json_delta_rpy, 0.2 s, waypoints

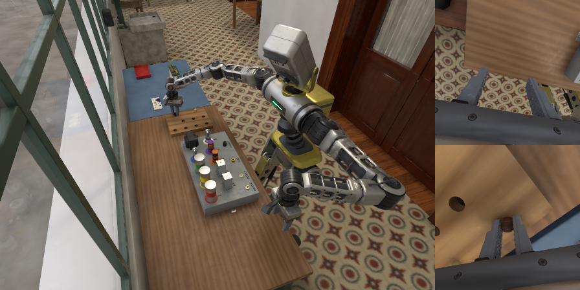R 453 -579 41, 0 0 -100, 83 -55 0, 18. L 324 403 208, 0 0 -100, -6 -100 0, 60. Base. Camera 697 768 1020, -27 -68 -69, -92 38 -2

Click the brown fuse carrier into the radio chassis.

{"right": {"position": {"x": -0.3, "y": 0.9, "z": 18.0}, "grip": 0.00}}
